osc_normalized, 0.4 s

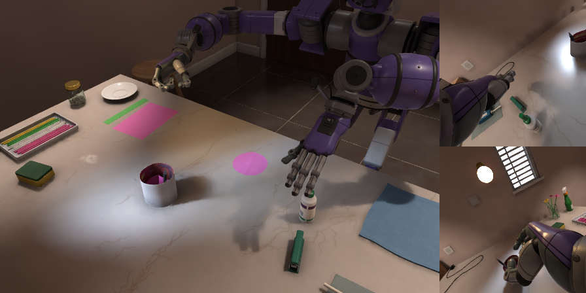R 627 -343 241, 48 75 -45, 87 -48 11, 13, tips 17 28 106, 17 67 108, 6 44 74, -10 41 66. L 635 96 167, 0 0 -100, -100 0 0, 30, tips 58 -103 75, 26 -143 98, 4 -153 102, -17 -140 103. Camera 1243 340 723, -60 -52 -61, -62 78 -5

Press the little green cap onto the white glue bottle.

[0.000, 0.000, 0.000, 0.000, 0.000, 0.000, 0.72, 0.000, 0.000, 0.000, 0.000, 0.000, 0.000, 0.000, 0.000, 0.000, 0.000, 0.000, 0.000, 0.084, -0.012, -0.101, 0.003, -0.246, -0.001, 0.37, -0.008, -0.002, 0.002, 0.000, 0.000, 0.000, 0.000, 0.000, 0.000, -0.001, -0.014, -0.017]
